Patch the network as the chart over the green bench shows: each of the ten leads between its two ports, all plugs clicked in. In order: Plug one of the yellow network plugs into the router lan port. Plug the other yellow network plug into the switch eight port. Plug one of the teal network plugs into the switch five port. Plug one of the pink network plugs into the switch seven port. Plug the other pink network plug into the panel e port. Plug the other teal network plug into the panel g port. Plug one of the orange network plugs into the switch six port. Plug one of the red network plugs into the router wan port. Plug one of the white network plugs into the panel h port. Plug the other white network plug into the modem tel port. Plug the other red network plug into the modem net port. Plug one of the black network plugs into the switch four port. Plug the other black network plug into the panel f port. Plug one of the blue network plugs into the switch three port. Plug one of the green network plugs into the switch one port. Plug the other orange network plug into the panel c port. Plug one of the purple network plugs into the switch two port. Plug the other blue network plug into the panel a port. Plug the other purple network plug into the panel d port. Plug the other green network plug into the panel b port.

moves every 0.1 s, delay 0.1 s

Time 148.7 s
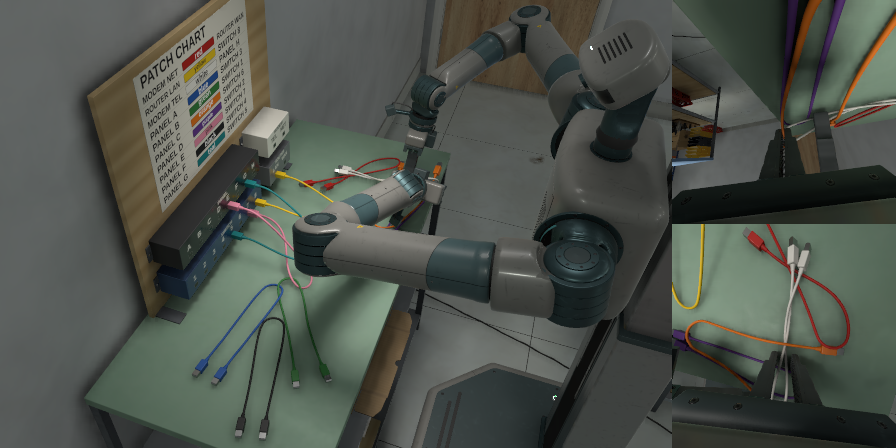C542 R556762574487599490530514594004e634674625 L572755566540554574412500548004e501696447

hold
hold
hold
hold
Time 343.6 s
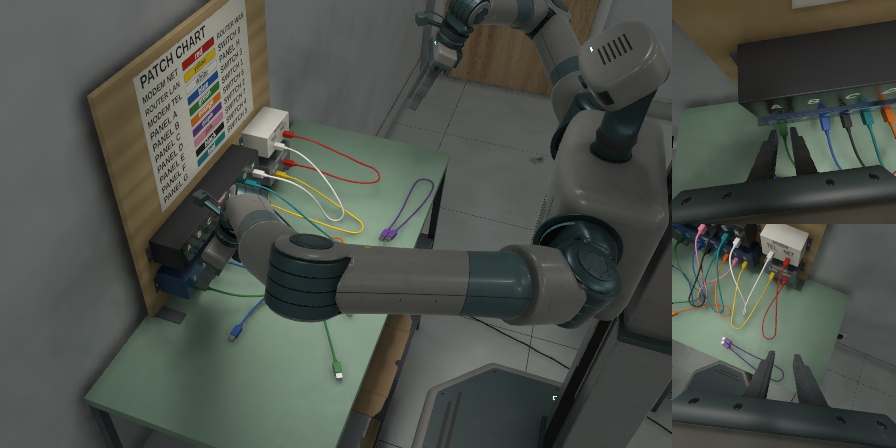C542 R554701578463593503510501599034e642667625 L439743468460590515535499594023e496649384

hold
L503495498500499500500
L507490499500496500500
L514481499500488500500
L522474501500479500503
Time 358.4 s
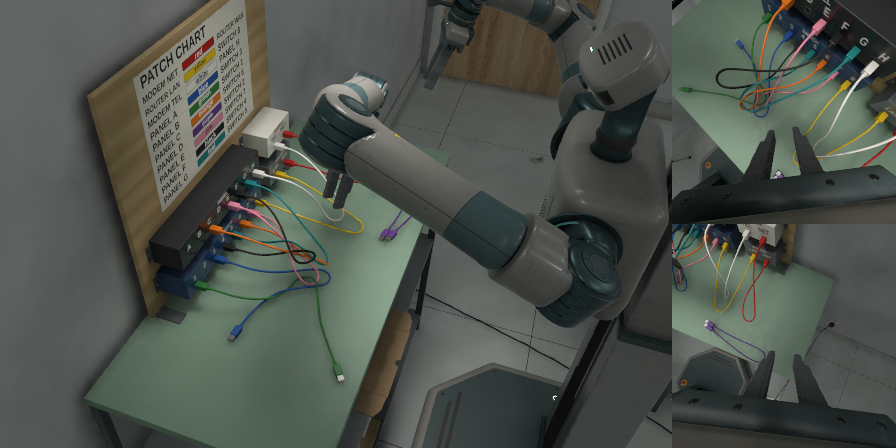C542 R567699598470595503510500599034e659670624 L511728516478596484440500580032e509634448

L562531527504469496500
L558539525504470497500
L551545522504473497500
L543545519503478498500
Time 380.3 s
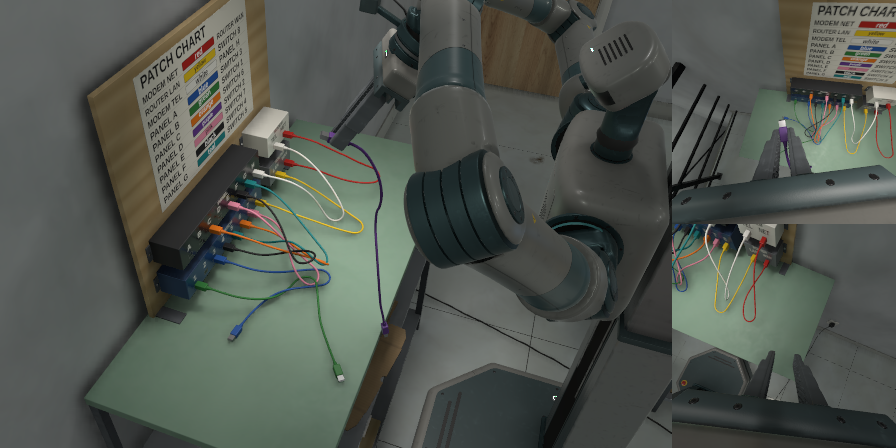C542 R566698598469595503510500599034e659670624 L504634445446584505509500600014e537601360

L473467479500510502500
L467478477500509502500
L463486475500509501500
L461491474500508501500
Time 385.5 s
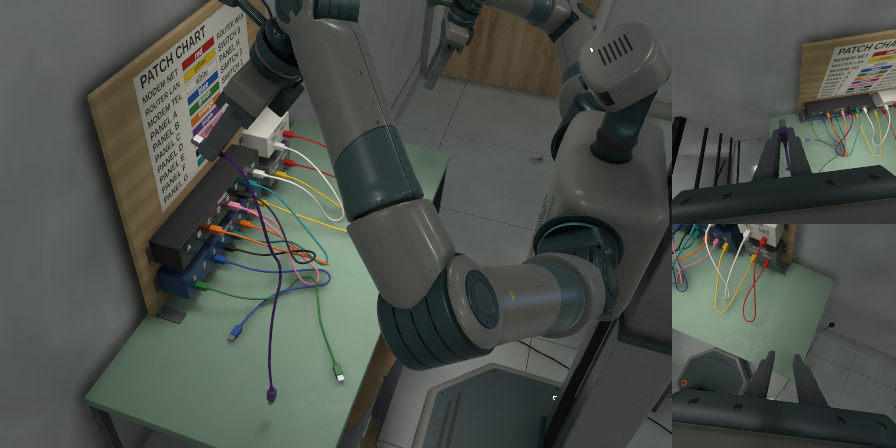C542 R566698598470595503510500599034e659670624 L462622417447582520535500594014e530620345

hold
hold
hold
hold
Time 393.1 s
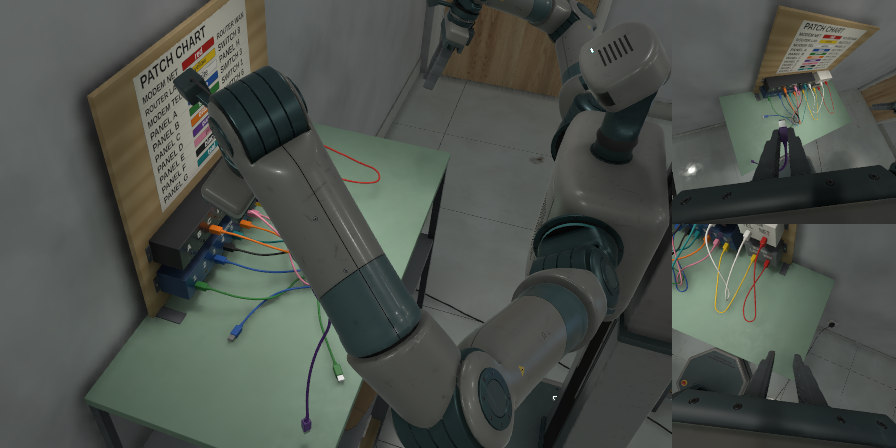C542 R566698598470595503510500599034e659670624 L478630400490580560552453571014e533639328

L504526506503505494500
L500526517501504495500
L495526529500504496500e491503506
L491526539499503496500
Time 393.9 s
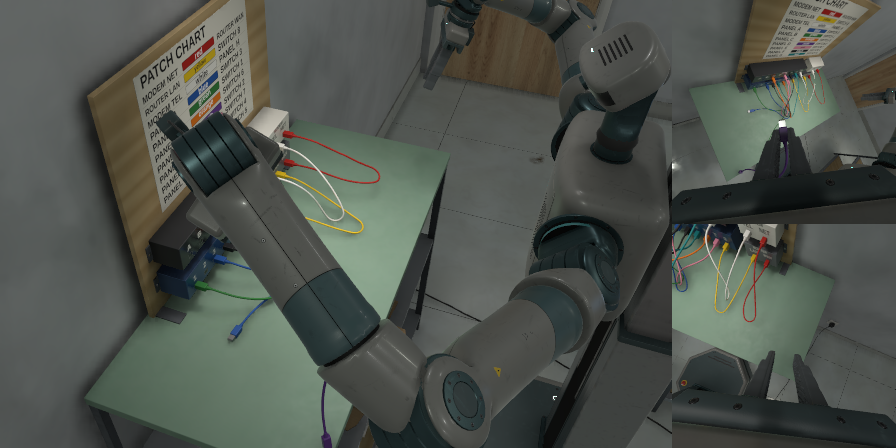C542 R566699598470595503510500599034e659670624 L475647417504580560553447566014e526642334

L488529549497503500500e477495526
L487530549496504501500e477494528
L487531549495504502500e477494530
L488532549495504502500e476494533
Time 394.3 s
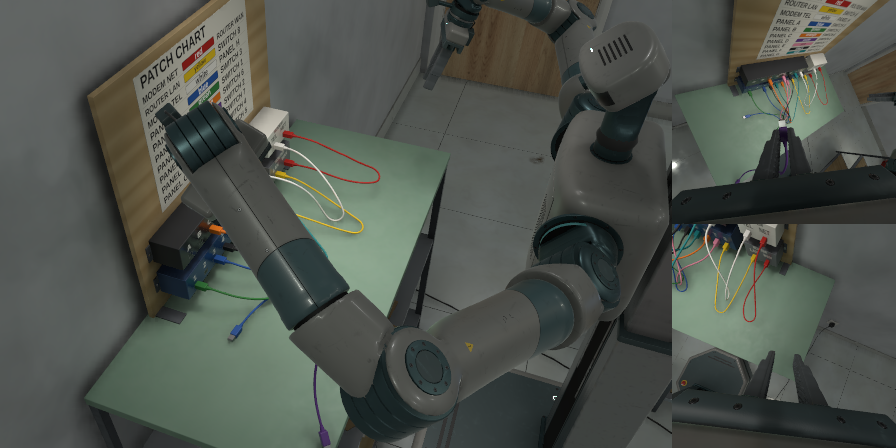C542 R566698598470595503510500599034e659670624 L470657433507582557555450566014e519641342

L488532548495504502500
L488533547495504502500
L488533546495503503500
L488534544494503503500
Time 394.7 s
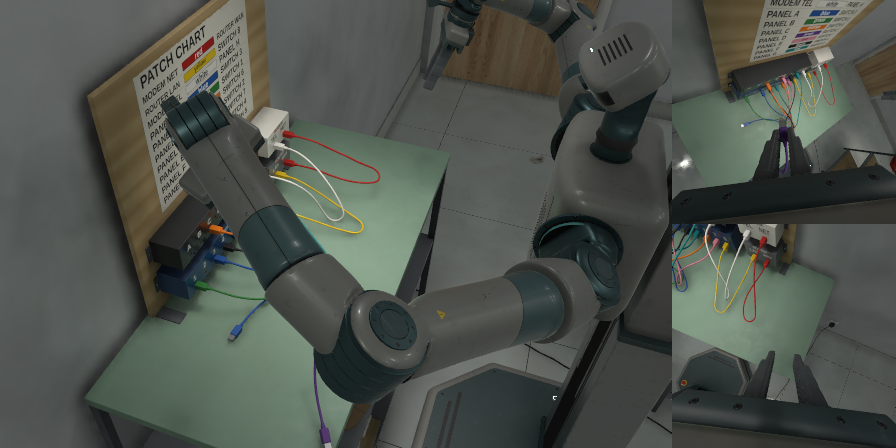C542 R566699598470595503510500599034e659670623 L466668448508585551560455566014e511640354

L489535541493503505500
L490536539493502505500
L490537537493502506500e483499536
L490537536493502506500
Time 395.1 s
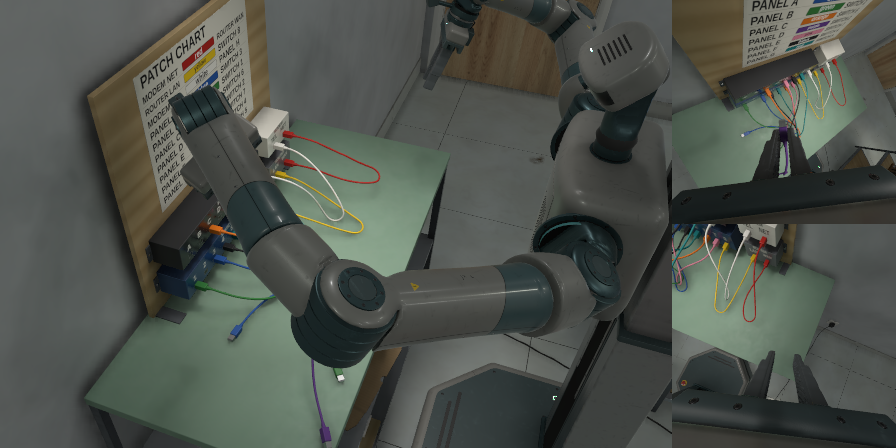C542 R566699598470595503510500599034e659670623 L463680462505590544563463568014e505640365

L490538535492501506500
L491538532491500506500
L491538526491497507500
L491538519491494508500
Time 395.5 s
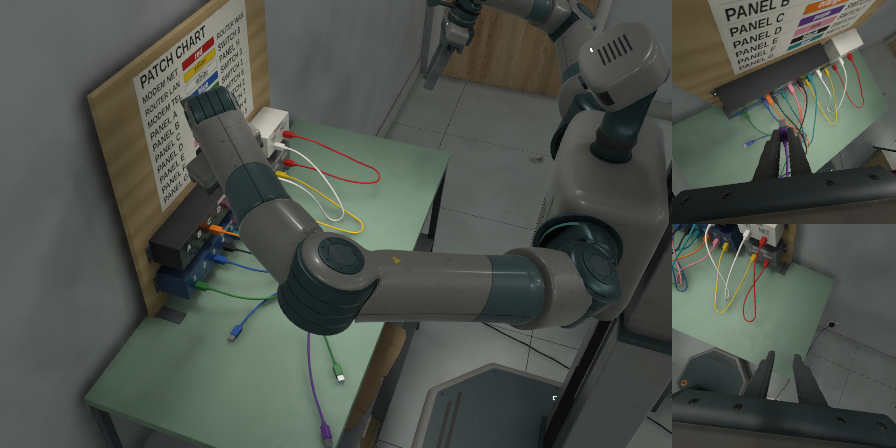C542 R566699598470595503510500599034e659670623 L460692474500593536566473570014e501640377

L491539509490489509500e495495524
L492539501489485509500
L492536496489483508500
L494532494490484507500
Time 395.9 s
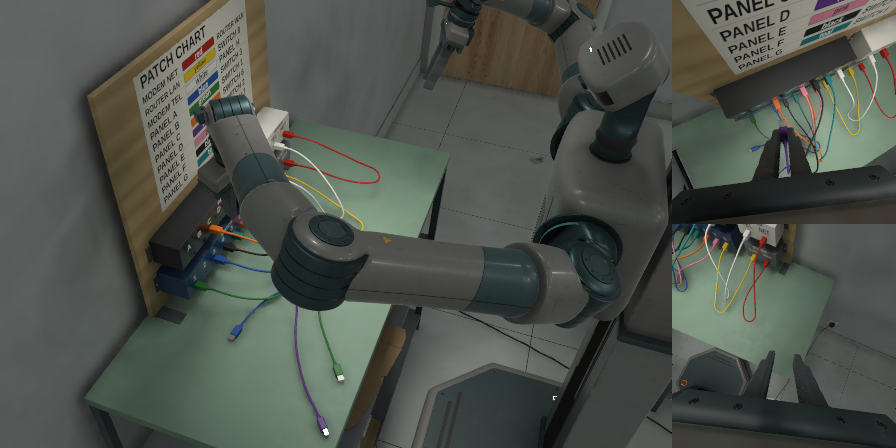C542 R566699598470595503510500599034e659670623 L456705477487596524559488580014e500638384

L495524495492488505500
L497516496494492503500
L499508496496495502500
L500503497
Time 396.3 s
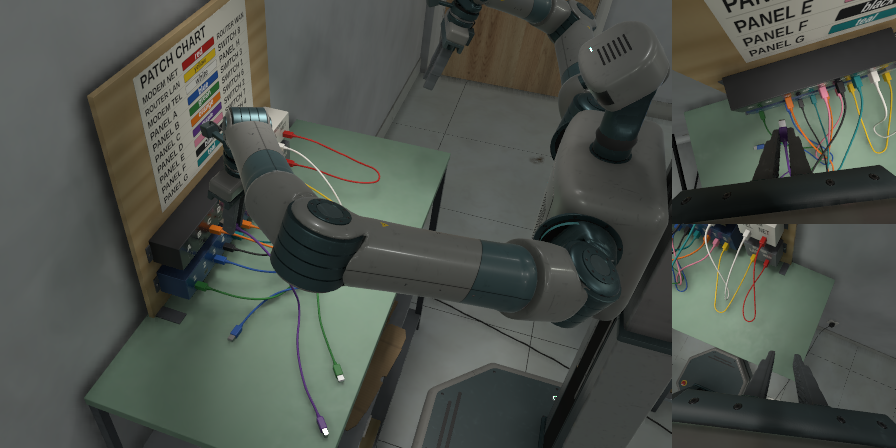C542 R566699598470595503510500599034e659670623 L455713476480597513548498588014e499637388

hold
hold
hold
L499504499500499500500
L496510499500497500500
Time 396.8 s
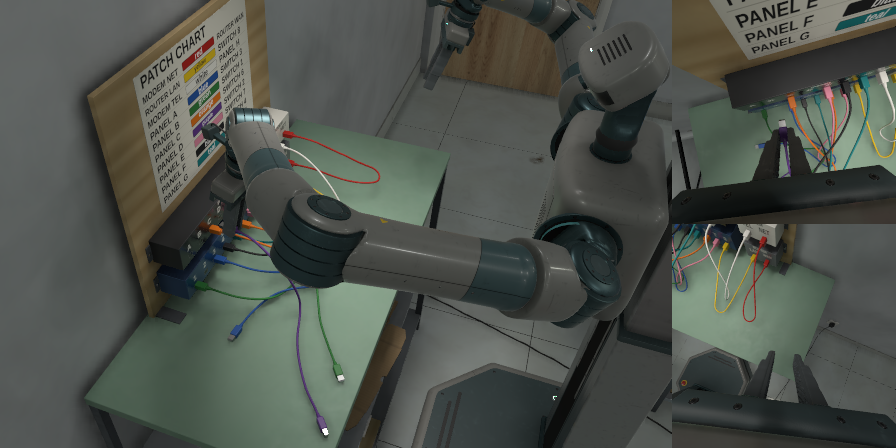C542 R566699598470595503510500599034e659670623 L455714476479597511547500588014e499637389

L492520498500494500500
L488529497501492500500
L486536497501491500500
L487539498501492500500e492518511
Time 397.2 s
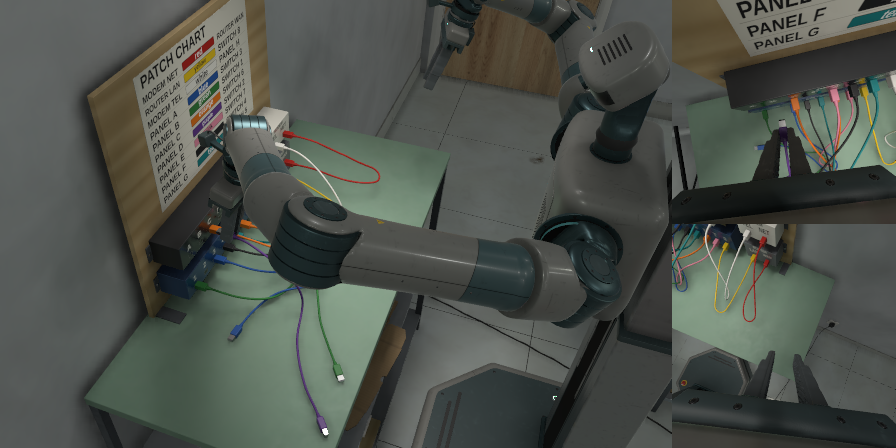C542 R566699598470595503510500599034e659670623 L452720476478597510541500591014e497642391

L490541500500494500500
L493541501
L495542501
L495541501
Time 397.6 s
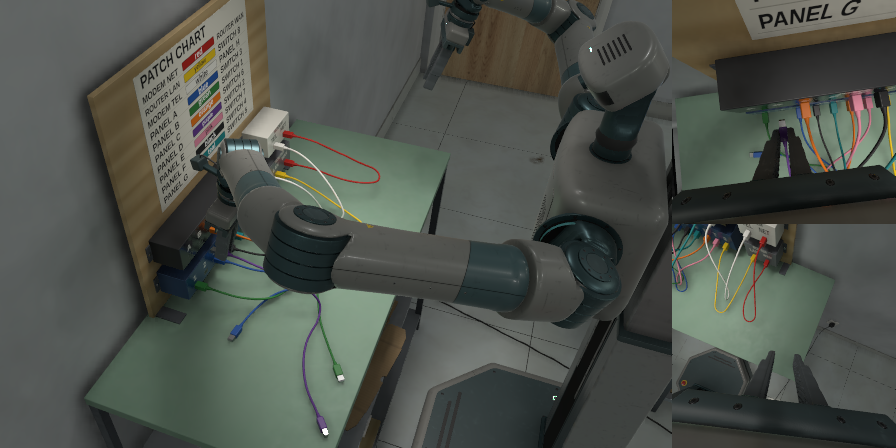C542 R566699598470595503510500599034e659670623 L448734476478597508535500594014e495648394

L495537501
L496532501
L497523501
L498515500
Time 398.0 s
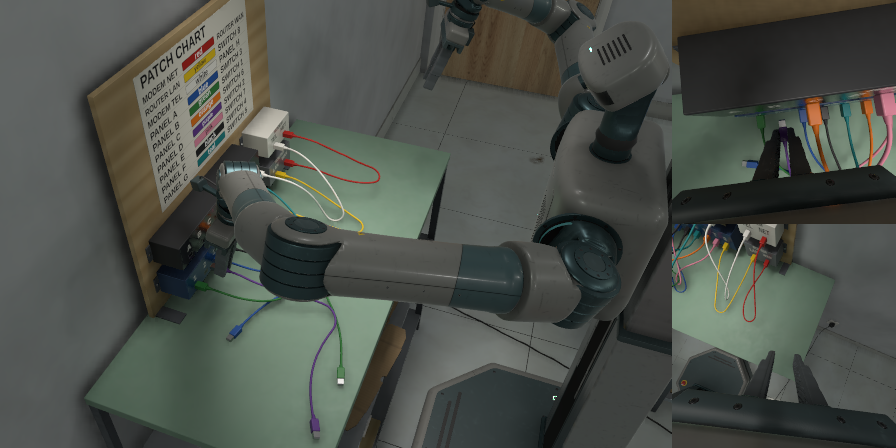C542 R566699598470595503510500599034e659670623 L447746477478597508535500594014e493654396

hold
L499503499
L500501499
hold
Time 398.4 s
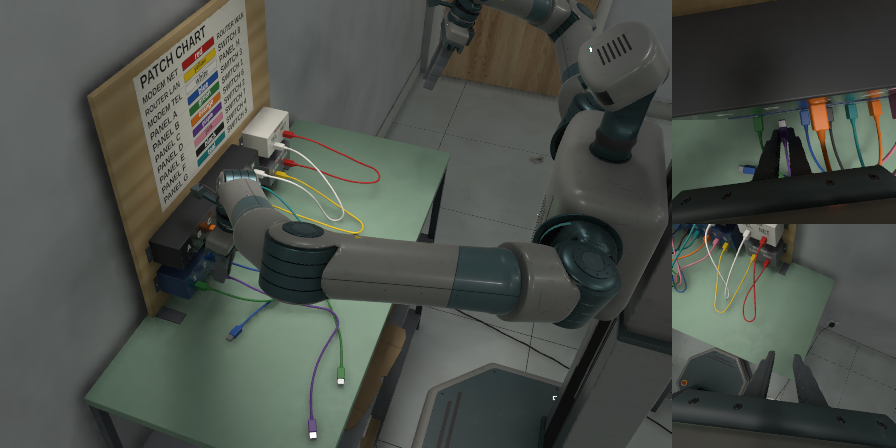C542 R566699598470595503510500599034e659670623 L446749477478597509535500594014e493656397

hold
hold
L499499500
L496499500
L493499501
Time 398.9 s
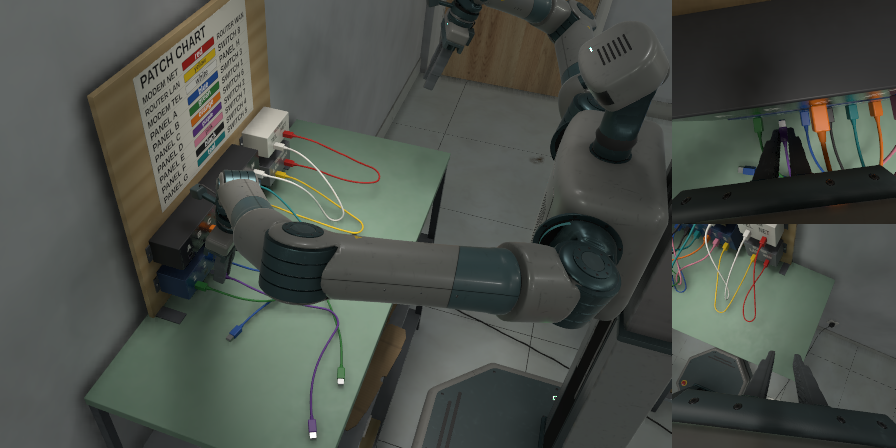C542 R566699598470595503510500599034e659670623 L445749477478597509535500594014e493656397

L492499502
L492498502
L494498501
L496498500
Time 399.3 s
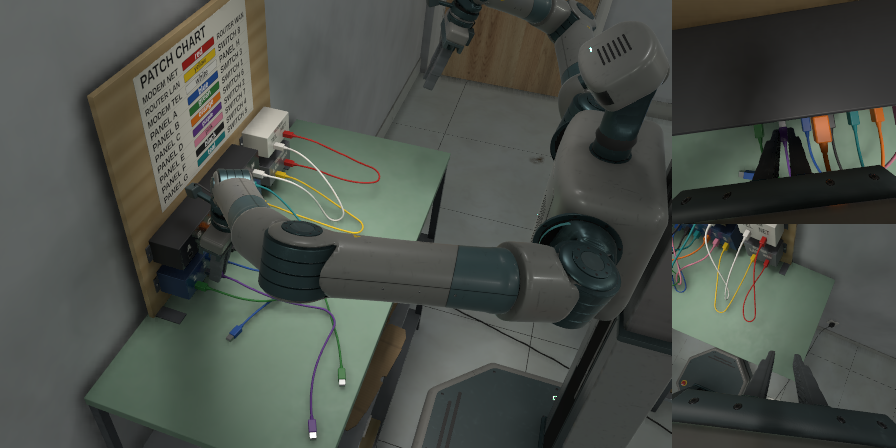C542 R566699598470595503510500599034e659670623 L443749478478597509535500594014e492657399

L497499500
hold
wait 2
L497499500
L495499501
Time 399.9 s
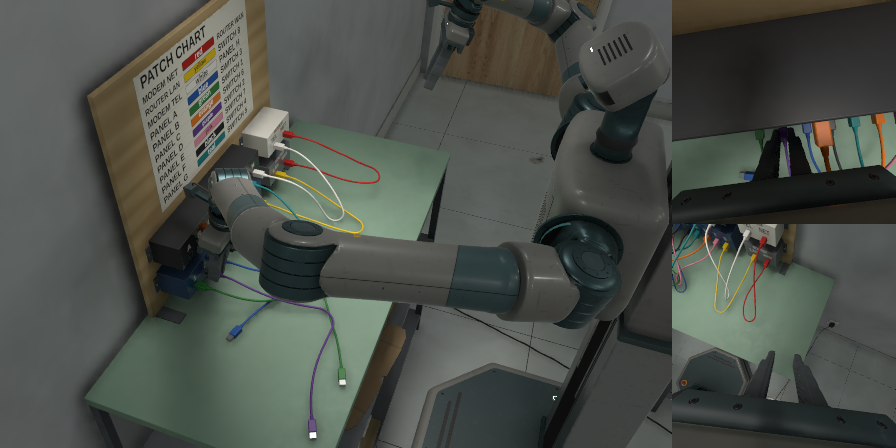C542 R566699598470595503510500599034e659670623 L442749478478597508535500594014e492657399

L492499502
L491499503
L490499503
L490499503501500502500
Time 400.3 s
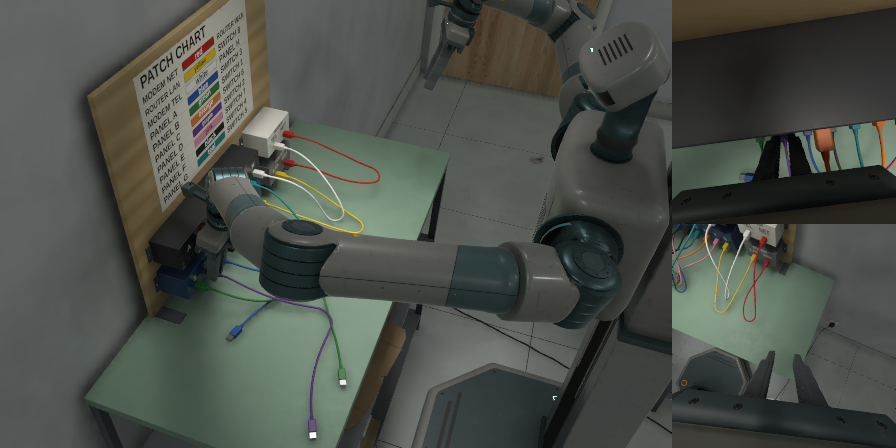C542 R567698598469595503510500599034e659670623 L441749479479597508535500594014e492658401

hold
hold
hold
L497499500
L500499499
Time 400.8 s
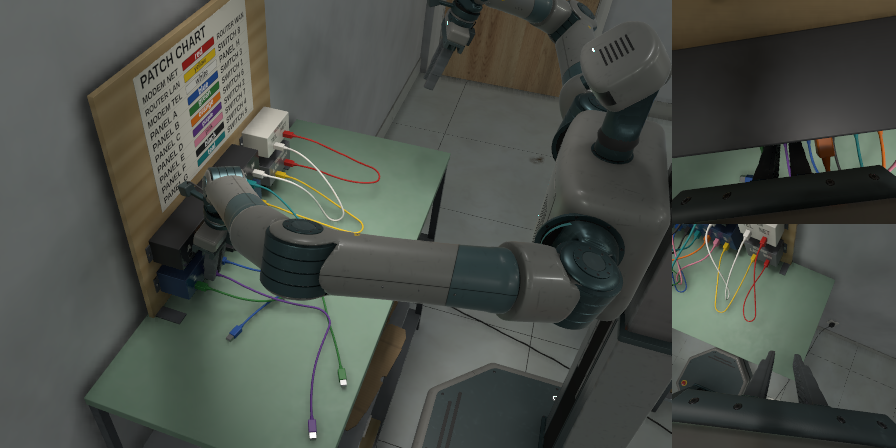C542 R567698598469595503510500599034e659670623 L440749479479597508535500594014e492658401

L501499499
L502499499501500502510
L501499499501500501509
hold
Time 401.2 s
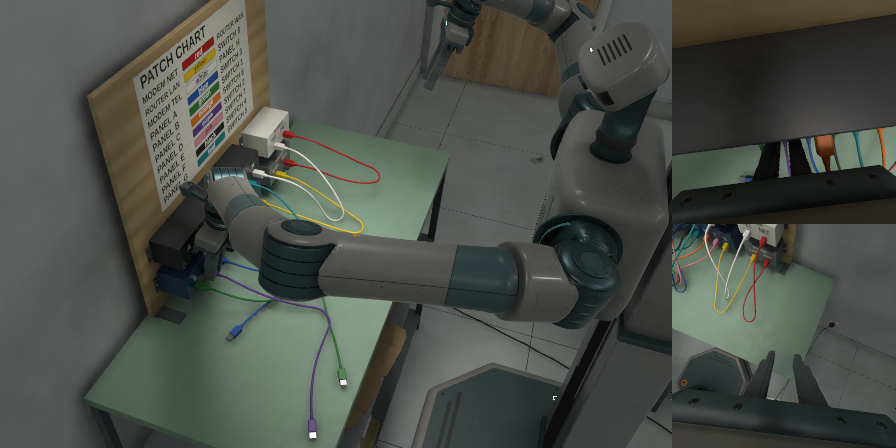C542 R566699598470595503510500599034e659670624 L440749479478597509535500594024e492658400

hold
L502498499
L503494498
L504488498e501492501
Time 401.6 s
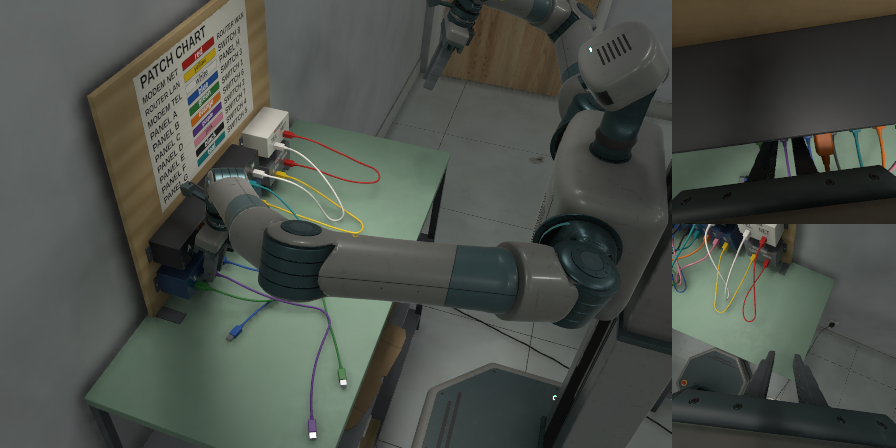C542 R566699598470595503510500599034e659670624 L441749479477597509535499594023e492657400

L504484497
L505482497
L504487498
hold
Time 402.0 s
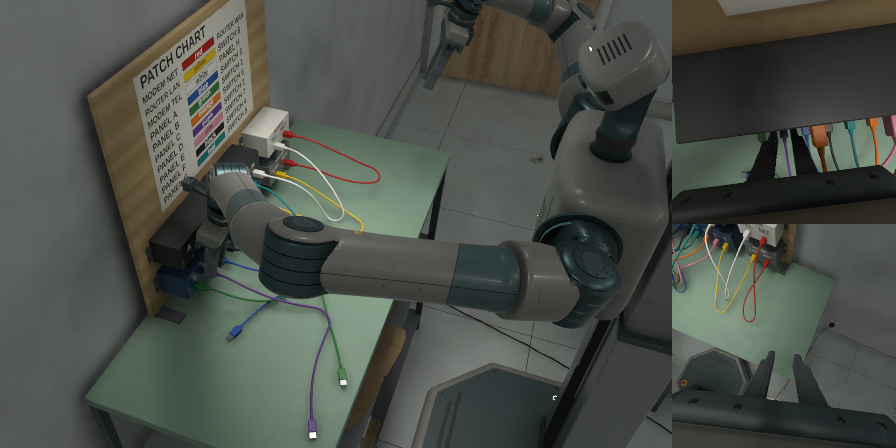C542 R566699598470595503510500599034e659670623 L442744479477597509535499594023e493654398

hold
hold
hold
L502493498
L503487497
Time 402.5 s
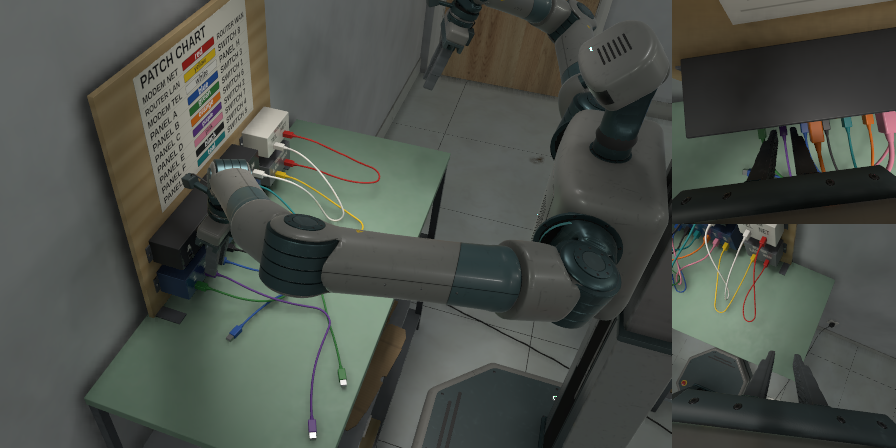C542 R566699598470595503510500599034e659670623 L442743479477597509535499594023e493653398

L506474496
L509463496
L512453495
L515448494500499500500e510470492
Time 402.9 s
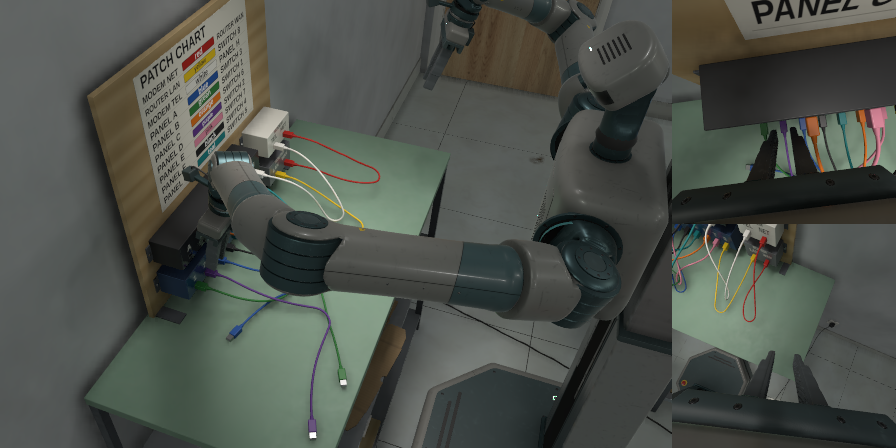C542 R566699598470595503510500599034e659670623 L444735478477597509535499594023e495648395

L516450490500495501500
L517457485500489501503
L518472477500478502500
L519487470500468504503
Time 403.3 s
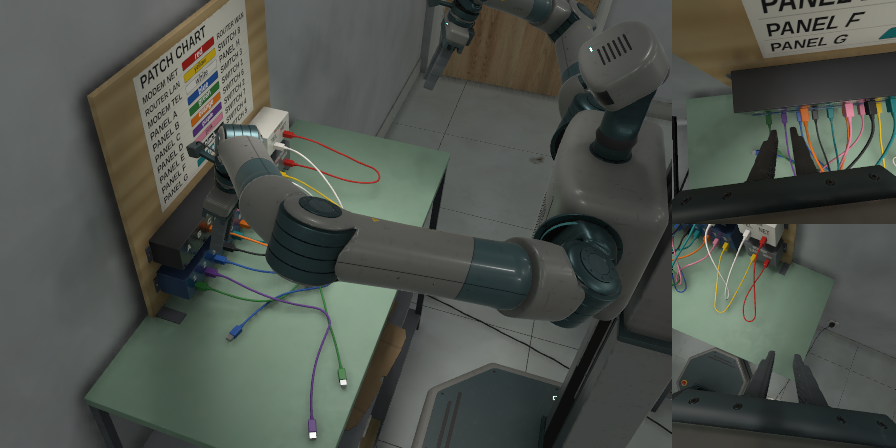C542 R566699598470595503510501599034e659670623 L449720475475597508528500596026e498638391

L519502467500460505500
L517513468500455506503
L514524472499453506500e500494515
L512532476498452506500
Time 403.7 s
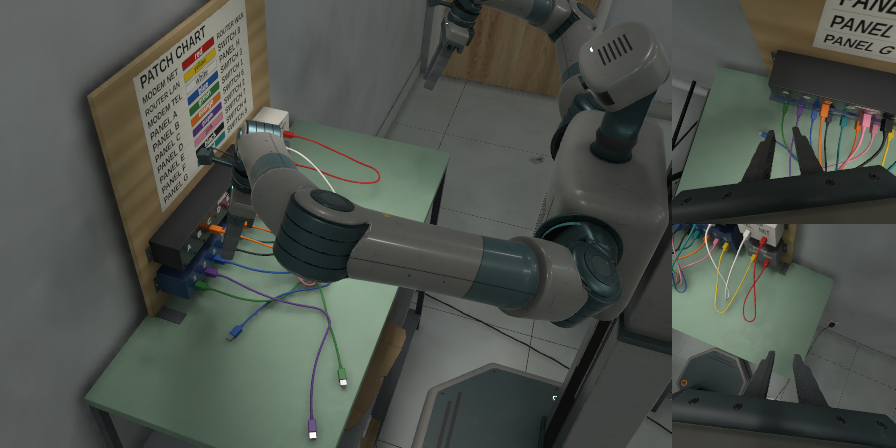C542 R566699598470595503510500599034e659670623 L454721465469595496485500599032e500634390

L510540479497452506500
L510544481496453505504
L507546482496457505500e486529530
L505546482497464504500e485538521
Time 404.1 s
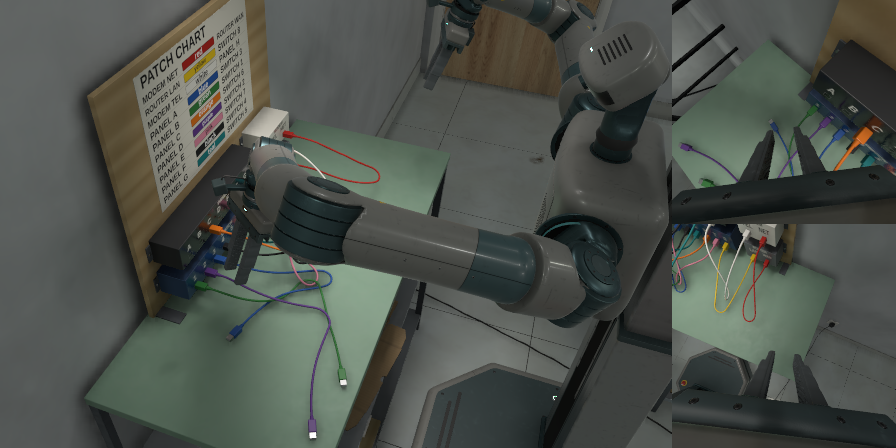C542 R566699598470595503510500599034e659670624 L457733458471593476437500577036e497638400

L501543482498474503500e486542508
L499538484499484502500e489537502
L497528487499492501500
L498519491
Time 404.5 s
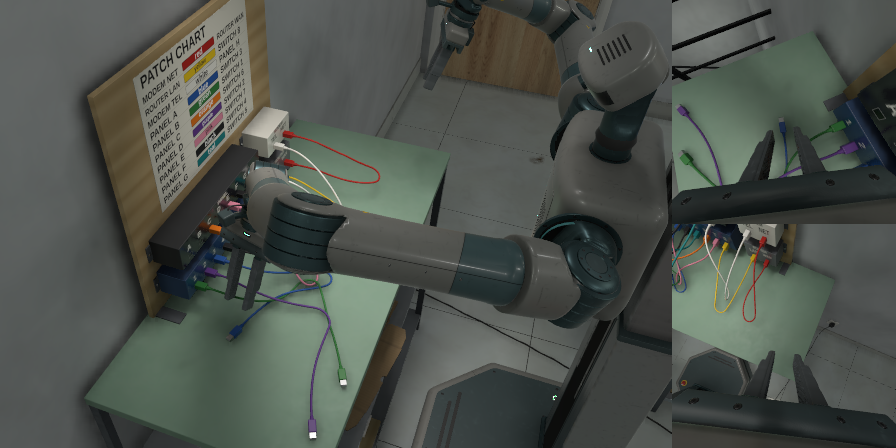C542 R566699598470595503510500599034e659670623 L457747453477591466417500556036e494650402

L498510495
hold
L500501498
hold
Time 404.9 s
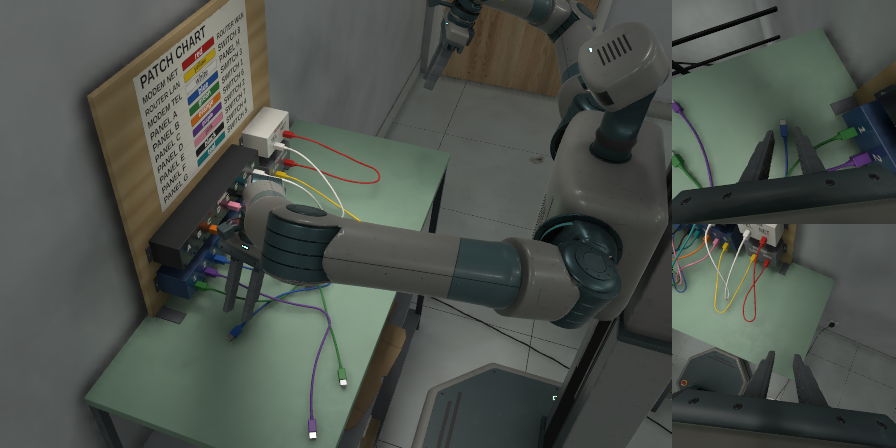C542 R566699598470595503510500599034e659670623 L456751452477591465416500555036e493652401

hold
hold
L501504499
L501509499500501500496
L501516498
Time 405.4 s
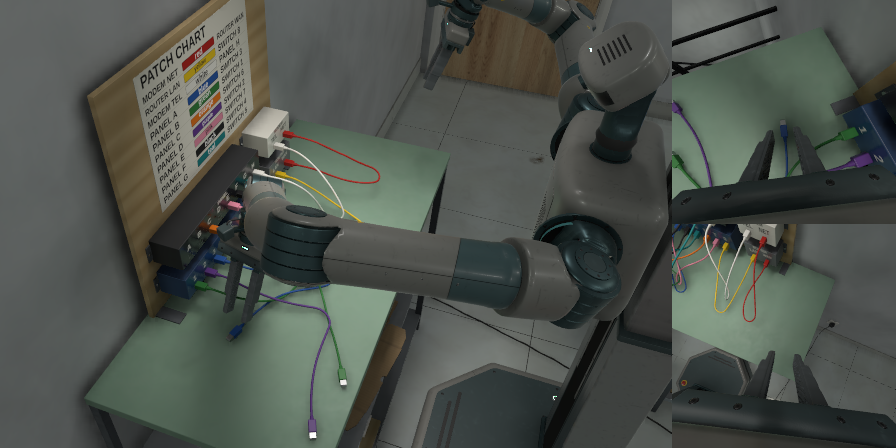C542 R566699598470595503510500599034e659670623 L457752452477591465417500555032e493652402

L500521497
L499523495500501500500
L498521494
L498515494
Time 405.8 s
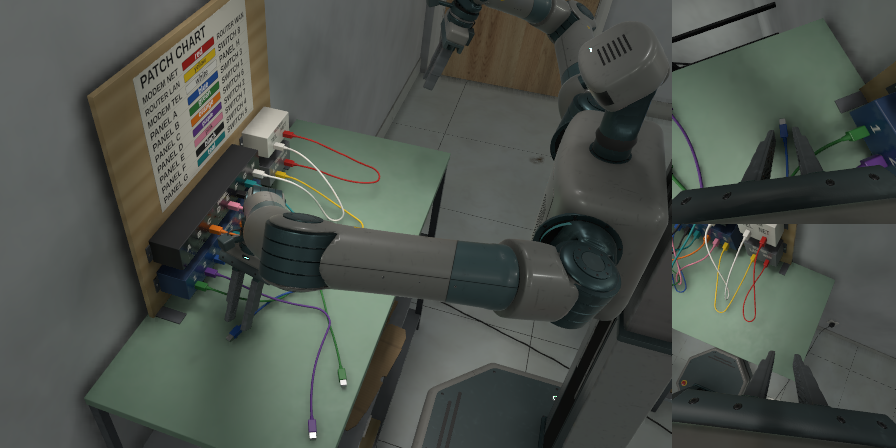C542 R566699598470595503510500599034e659670624 L456759451477591465417500556032e492657402

L498510495
hold
hold
hold
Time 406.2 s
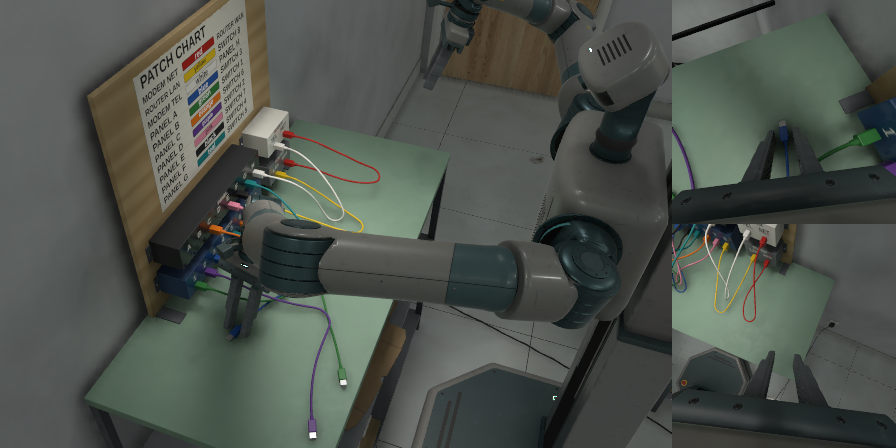C542 R566699598470595503510500599034e659670623 L455762450477591465417500556032e492658402

L501500499500500500468
hold
hold
hold
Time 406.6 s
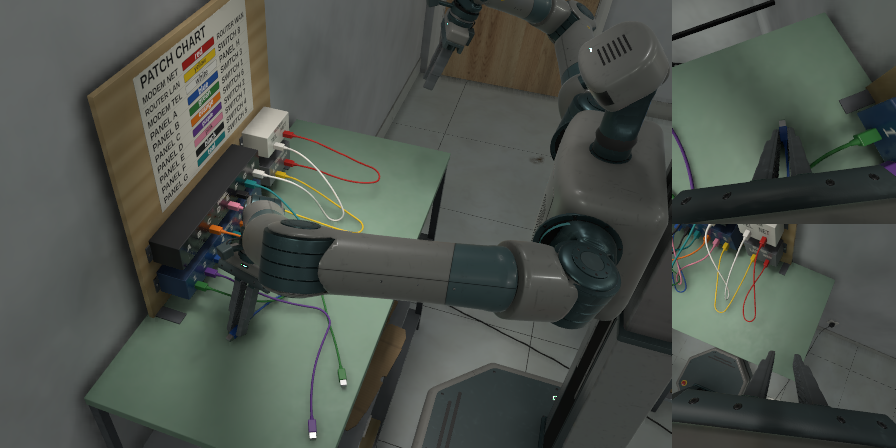C542 R566699598470595503510500599034e659670623 L455762450477591465417500556014e492658402

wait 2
L501495500
L503490502
L505481506
L507473509
L509466512
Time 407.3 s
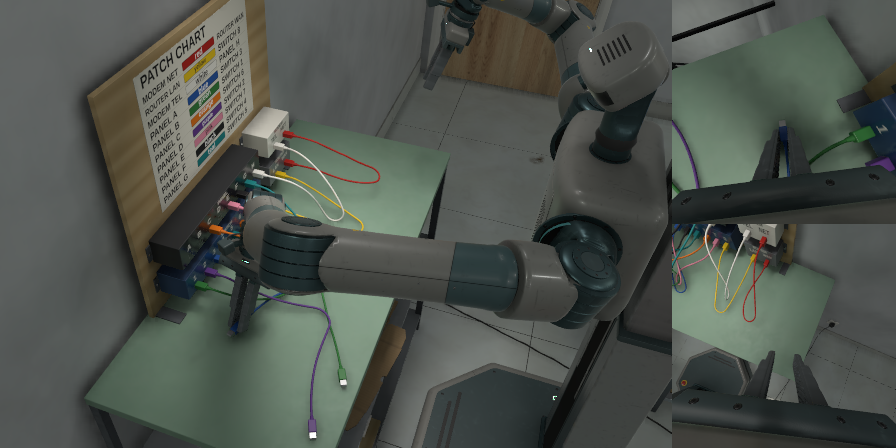C542 R566699598470595503510500599034e659670623 L457757451476591465417500556014e492656402

L510463513
L510461514500503500500
L508462512500508500500e506476503
L505465510500518500500e507476495
